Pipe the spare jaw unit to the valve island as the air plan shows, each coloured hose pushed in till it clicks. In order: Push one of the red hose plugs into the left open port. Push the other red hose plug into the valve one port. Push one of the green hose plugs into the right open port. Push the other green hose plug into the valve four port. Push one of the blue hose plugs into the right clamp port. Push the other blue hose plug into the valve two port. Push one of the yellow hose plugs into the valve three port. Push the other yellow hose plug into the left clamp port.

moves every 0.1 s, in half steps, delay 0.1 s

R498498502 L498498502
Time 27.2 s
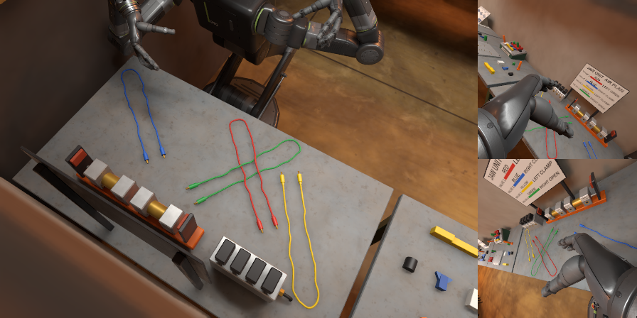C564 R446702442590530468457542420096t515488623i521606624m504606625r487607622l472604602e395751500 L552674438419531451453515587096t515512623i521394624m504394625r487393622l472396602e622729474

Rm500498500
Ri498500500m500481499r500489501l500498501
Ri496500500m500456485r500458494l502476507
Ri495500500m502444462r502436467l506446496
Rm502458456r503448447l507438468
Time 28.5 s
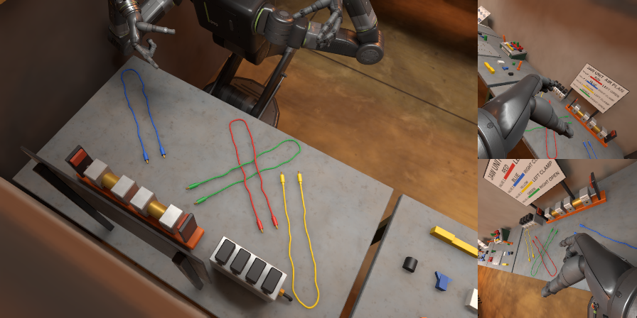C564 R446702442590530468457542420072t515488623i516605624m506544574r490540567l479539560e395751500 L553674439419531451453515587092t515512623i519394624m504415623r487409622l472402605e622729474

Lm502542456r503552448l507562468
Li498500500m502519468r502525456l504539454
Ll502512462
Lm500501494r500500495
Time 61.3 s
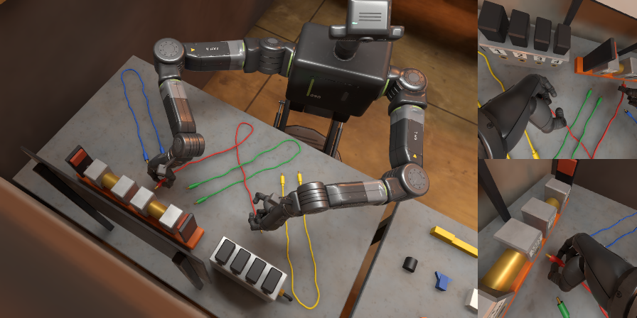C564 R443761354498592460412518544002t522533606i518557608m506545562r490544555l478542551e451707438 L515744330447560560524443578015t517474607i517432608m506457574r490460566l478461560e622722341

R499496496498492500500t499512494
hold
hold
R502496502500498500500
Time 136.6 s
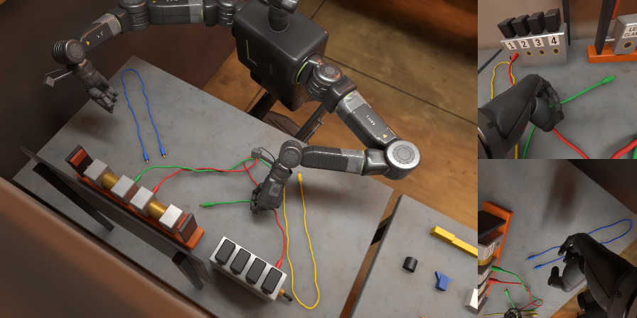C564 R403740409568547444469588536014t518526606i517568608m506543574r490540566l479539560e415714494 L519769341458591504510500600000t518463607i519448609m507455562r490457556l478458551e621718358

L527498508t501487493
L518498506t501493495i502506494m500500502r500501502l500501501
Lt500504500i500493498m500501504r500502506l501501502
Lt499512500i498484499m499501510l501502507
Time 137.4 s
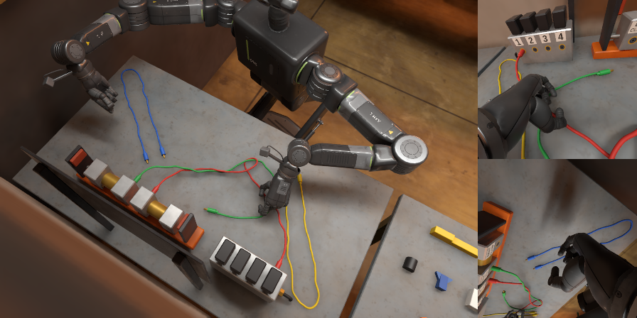C564 R403740409568547444469588536014t518526606i517568608m506543574r490540566l479539560e415714494 L523769342458591504510500600019t517476607i517429608m506456572r490459562l478461557e625718361

L500494502i500502500r500500502
L500478502r500500502l500500501
L498460502t500498500i501503500r500500502l501500501
L486458501500498500500t500496499i501503499m500500499
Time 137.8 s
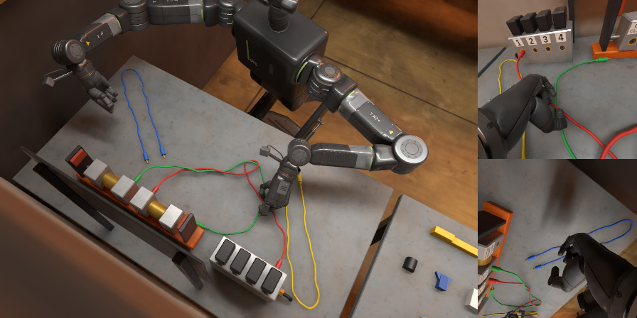C564 R403740409568547444469588536014t518526606i517568608m506543574r490540566l479539560e415714494 L523766342458591504510500600018t517476607i517430608m506456575r490460565l478461559e625718361

L467466501500496500500t500498500i500502500
L447482502500492500500t500496498i500504498l500500499e436478453
L434494501500490500500t500501500i500500501l500501500
L431502501500488500500m500500501l500500501
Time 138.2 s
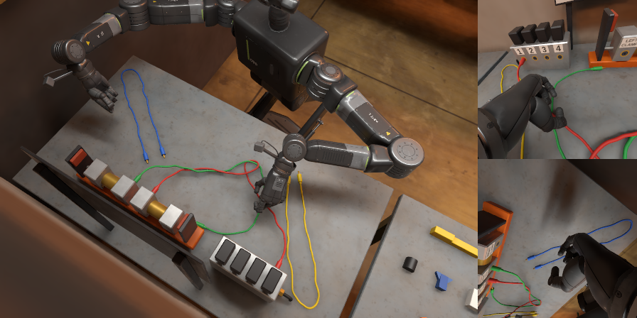C564 R403740409568547444469588536014t518526606i517568608m506543574r490540566l479539560e415714494 L516761342458591502506500600012t517472606i517434607m506456574r490459566l479461559e614714354

L431504501500488500500l500500501
L431502501500490500500
L431502501498490500500
L437502502498490500500
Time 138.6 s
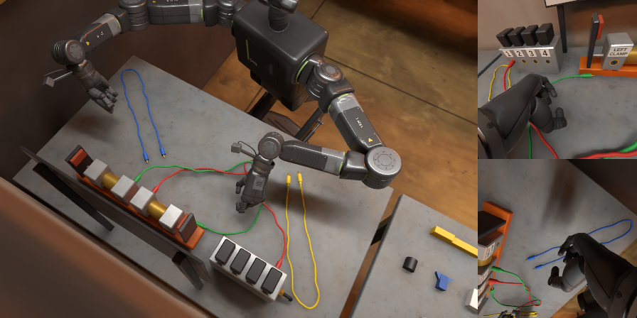C564 R403740409568547444469588536014t518526606i517568608m506543574r490540566l479539560e415714494 L501762341458591499498500600015t517474606i518432608m506456575r490459566l478461560e595712346

L447502502500490500500
L467498501
L486498501
hold
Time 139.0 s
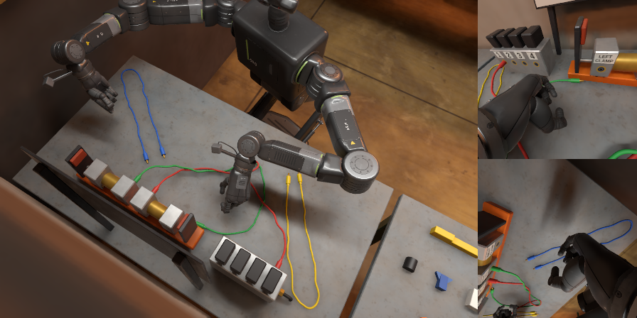C564 R403740409568547444469588536014t518526606i517568608m506543574r490540566l479539560e415714494 L492763341458591497493500600015t517474606i518432608m506456575r490459566l478461560e585711344

hold
hold
hold
L520498481500498500500
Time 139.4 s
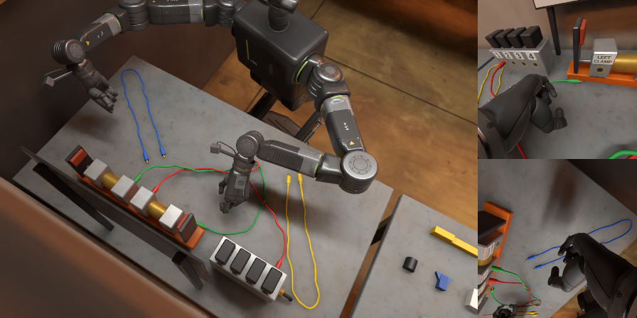C564 R403740409568547444469588536014t518526606i517568608m506543574r490540566l479539560e415714494 L491763341458591497493500600015t517474606i518432608m506456575r490459566l478461560e585711344

L540496460e549498509
L555496444500496502500
L560494439498496502500
L563496436498496500500
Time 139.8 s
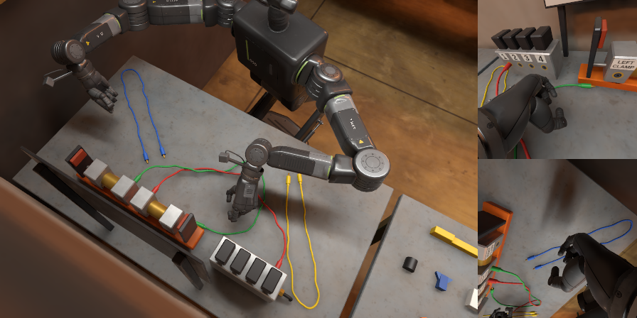C564 R403740409568547444469588536014t518526606i517568608m506543574r490540566l479539560e415714494 L501762331457590496490500600015t517474606i518432608m506456575r490459566l478461560e597712347

L562496439500496500500
L554496447500496500500
L542496458500496500500
L525496476
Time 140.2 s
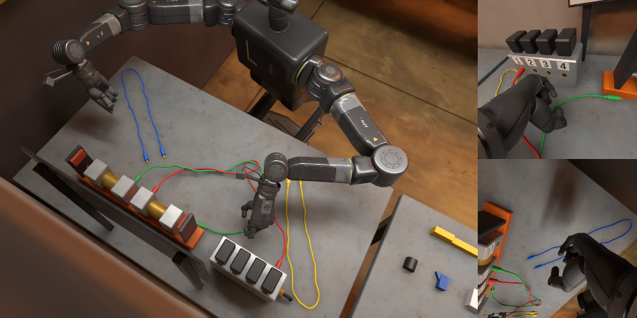C564 R403740409568547444469588536014t518526606i517568608m506543574r490540566l479539560e415714494 L512762320458590495488500599015t517474606i518432608m506456575r490459566l478461560e608714351

L512498491
hold
hold
hold
hold
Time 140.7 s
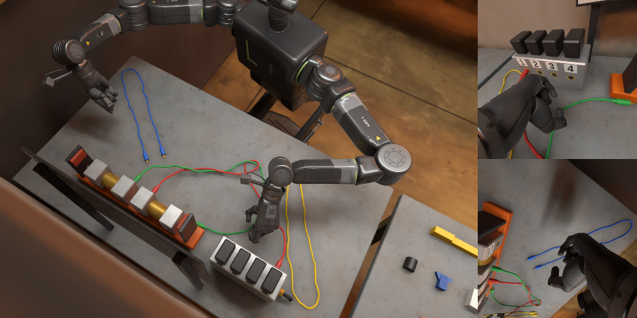C564 R403740409568547444469588536014t518526606i517568608m506543574r490540566l479539560e415714494 L513762318458591495487500599015t517474606i518432608m506456575r490459566l478461560e610715352

hold
L499496504
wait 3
L485516499
L473536498
